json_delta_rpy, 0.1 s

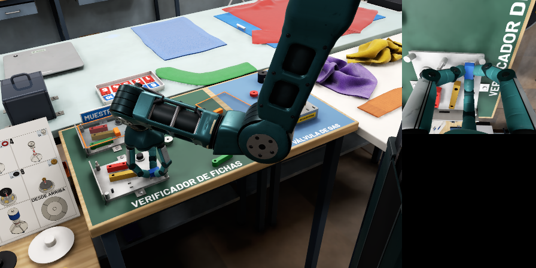R 437 -82 905, -1 -1 -100, -27 96 -1, 13, tips 0 -14 151, 13 8 150, -13 7 151. Base. Camera 105 513 1479, 26 -77 -58, -96 -27 -6

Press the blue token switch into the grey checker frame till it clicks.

{"arm": {"grip": 0.07, "middle": {"middle_x": 1.3, "middle_y": -1.4, "middle_z": -1.9}}}
